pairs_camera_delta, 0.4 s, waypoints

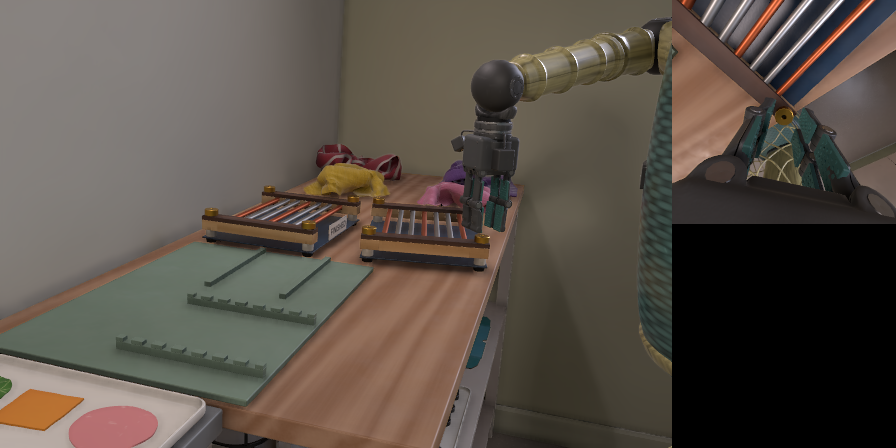R 261 -8 1194, -5 97 24, 94 -4 35, 34. Base. Camera 366, 5 -97 -24

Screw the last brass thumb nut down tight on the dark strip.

position x=-14 y=-61 z=-45 rotation rx=+0.1 ry=+0.1 rz=-0.4 grip=+40 | base forward=+0 left=+0 turn_left=+0.0
